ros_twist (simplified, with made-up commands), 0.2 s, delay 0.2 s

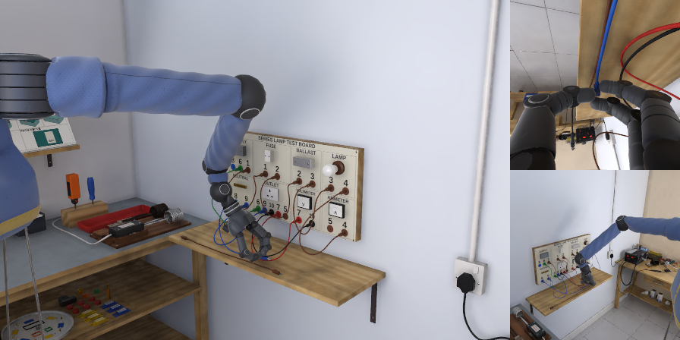R 768 -542 863, 0 -55 -84, 94 -29 19, 0, tips 0 -11 158, 15 15 160, -15 3 158. Base. Camera -831 -1059 1577, 92 31 -24, 32 -95 -1

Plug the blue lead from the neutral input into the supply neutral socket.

twist: {linear: {x: -0.017, y: 0.088, z: 0.178}, angular: {x: -0.08, y: 0.10, z: 0.32}}
gripper: {position: 0.000}
thumb: {thumb_x: 0.000, thumb_y: 0.013, thumb_z: -0.005}
index: {index_x: 0.000, index_y: -0.012, index_z: -0.005}
middle: {middle_x: 0.000, middle_y: -0.015, middle_z: -0.008}
cmd_vel: {linear: {x: 0.000, y: 0.000}, angular: {z: 0.00}}
